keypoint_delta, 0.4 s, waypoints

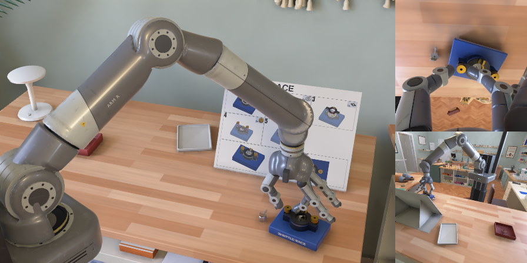R 213 930 1085, 0 100 0, 93 0 -36, 25, tips 0 -25 175, 30 124 157, 0 24 178, -30 118 163. Base. Camera 1013, -2 54 84, 100 3 0

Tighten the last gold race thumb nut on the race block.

R501500500497499460500499540t500500500i500500500m500500500r500503497 B500500500
